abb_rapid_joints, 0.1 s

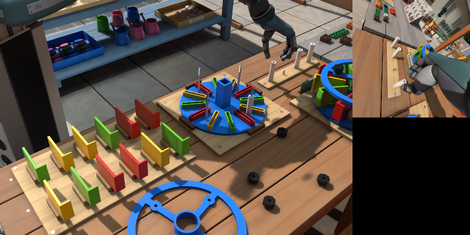R joints -29 69 61 13 0, 701 365 96, 0 0 -100, 88 48 0, 30, tips 15 24 124, 21 69 126, 4 69 125. Torso joints 724. Base. Camera 952 -660 680, -39 66 -64, 86 51 0
MoveAbsJ [-28.5,69.0,61.5,12.8,-0.1], vmax, fine, tool0;
g_MoveTo 30.2;
Set_thumb [15.4,24.0,124.2];
Set_index [21.1,69.1,125.6];
Set_middle [4.2,69.3,125.1];
Set_torso [723.9];
Set_base [0.0,0.0,0.0];

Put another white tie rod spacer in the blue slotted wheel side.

MoveAbsJ [-28.5,68.9,61.8,12.4,0.0], vmax, fine, tool0;
g_MoveTo 30.5;
Set_thumb [15.3,24.1,124.2];
Set_index [20.9,69.8,125.4];
Set_middle [4.3,70.0,125.1];
Set_base [0.1,0.0,0.0];
